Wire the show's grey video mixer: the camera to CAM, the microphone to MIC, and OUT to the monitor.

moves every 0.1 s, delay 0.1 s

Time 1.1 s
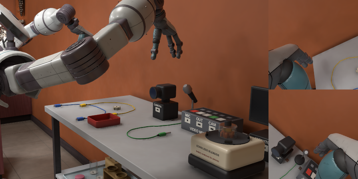C511 R532529603499600500573500569119t521486652i530630654m506630655e462524497 L431538720499600500427499432119t521514652i530370654m506370654e322514768

hold
R500498500 L500497500e504504501
R499491499e498490499 L499491500e510511503
R499483499e496480498 L499484499e514512503
R499477500e495473498 L499478499e516507502
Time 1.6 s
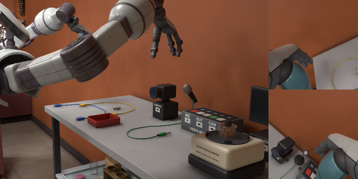C511 R532525603499600500573500569119t521486652i530630654m506630655e461519496 L431534720500600500427499431119t522514652i530370654m506370654e325517769

R499473500e494469499 L500474500501500500500e516502500
R500477500e495473499 L500478500e511498499
R500482500e496478498 L500482500e509496499
R500482500e497478498 L501482500e507494498
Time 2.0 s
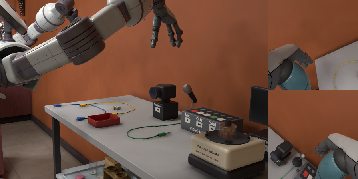C511 R532515603499600500573500569119t521486652i530630654m506630655e459507496 L431524720500600500427500431119t521514652i530370654m506370654e330517769

R501479500e496476498 L501479500e508493498
R500480500e496476499 L500480500e507493498
R500481500e496478499 L500482500e507494498
R500483500e497481499 L500484500e507495498
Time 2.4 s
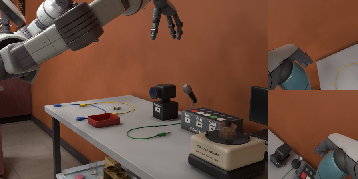C511 R532507603499600500573501569119t521486652i530630654m506630655e458499496 L431516720500600500427500431119t522514652i530370654m506370654e333514768

R501485500e498482498 L500485500e506495498
R501485500e498479498 L501484500e508496497
R501486501e498479498 L501486500e508498497
R501493501e499486499 L501493500e506502498
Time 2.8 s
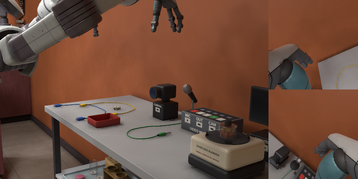C511 R532499603499600500573500569119t521486652i530630654m506630655e456487496 L431509720500600500427500431119t522514652i530370654m506370654e337512767

R501499501 L501500501e504504499
L501502501499500501500
hold
hold
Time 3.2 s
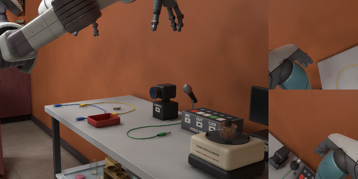C511 R533499603499600500573501569119t521486652i530630654m506630655e456486496 L431509721499600499427499431119t522514652i530370654m506370654e338513766

hold
Rm500499500
R500500500i498500500m500485501
Ri495500500m500447484
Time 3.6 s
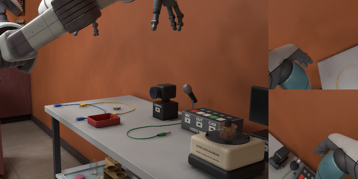C511 R532499603499600500573500569119t521486652i529630654m506626655e456486496 L431509720499600499427499431119t522514652i530370654m506370654e338513766

Ri493500499m502431455
Ri494500499m503449447
Rm502480463
Rm501495485
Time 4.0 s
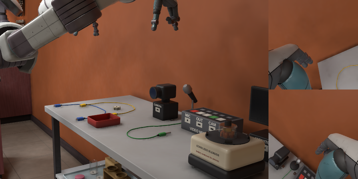C511 R532499603499600500573500569085t521486652i522629653m508555602e456486496 L431509720499600499427499431119t522514652i530370654m506370654e338513766

Rm500499492
Rm500500494
R499504499499498499500t500502501i500491502
R498521496497492497500t500505501i500487502
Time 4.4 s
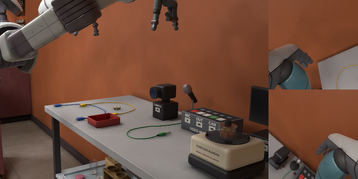C511 R532500603500600499572500569083t521487652i522627653m508554593e456487495 L431509720499600499427499431119t522514652i530370654m506370654e338513766

R496538492496486494500t500508501i500487501
R496543490496484493500t500510501i500489500
R497540490496485494500t500511501i500490500
R496538493496485494500i500490500
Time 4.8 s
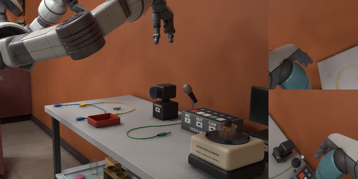C511 R531516599510599495555498583063t521498655i522610654m508554593e461513492 L431509720499600499427499432119t522514652i530370654m506370654e338513766

R495540494496484493500i500490500e510578510 L499500501
R495543491496483492500t500502498i500490500e499570505 Le498499499
R495546488496483492500t500506499i500489500
R494550486497481491500t500509499i501489500
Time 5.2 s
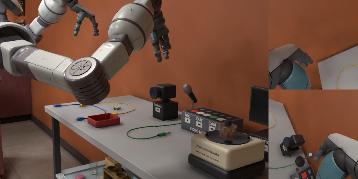C511 R529535595524597495532497595050t522505653i522596654m508554593e462547496 L431509721499600499427499431119t521514652i530370654m506370654e337513766

R494555486497479490500t500510500i501489500
R494560485498477489500t499510500i500494500
R494562484499476488500t500511500i500496500
R493564484500475488500t500511500i500497500
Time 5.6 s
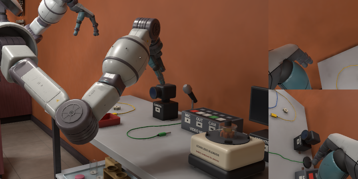C511 R528560589541591505498496600032t521518653i522587655m508554593e449581500 L431509720499600499427499432119t522514652i530370654m506370654e338513766

R493564484501475488500t500511500i500497500
R495563483503475489500t500511500
R496560484504475489500t500501500i500496500
R498548489504478490500t500499500i500500501
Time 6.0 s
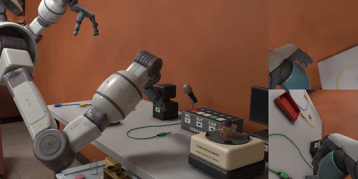C511 R525587583551582528460494591019t521529653i523583655m508554593e430602503 L431508720499600499427499432119t521514652i530370654m506370654e338513766

R499533494503482492500t500501500i500501500
R500517497502489496500t500502500i500499500
R500506499500496499500t501509499i501491498m500500498
Rt500502500i499500500m500500501
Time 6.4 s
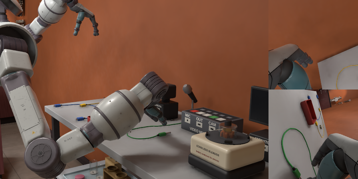C511 R525596582551576540444494583016t522531653i523581655m508554592e426606504 L431509720499600499427499431119t522514652i530370654m506370654e338513766

Rt500502500i500503500m500500501
R500499500500500500500
Ri500502500
R500500500
hold
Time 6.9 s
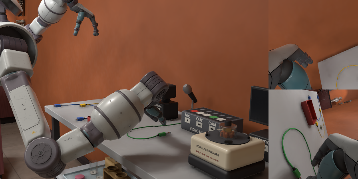C511 R525596582551576540444495583016t522532653i523583655m508554593e426606504 L431509720499600499427499431119t522514652i530370654m506370654e338513766

R500501500
R502511503500501500500
R505523506500502500500
R505529507500502500500
R504528505
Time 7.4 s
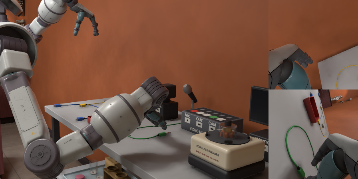C511 R527604584552576539446495584016t522532653i523583655m508554593e424608506 L431509720499600499427499431119t521514652i530370654m506370654e338513766

R503524503500501500500e494509507
R502518501e495508506
R501510501
hold
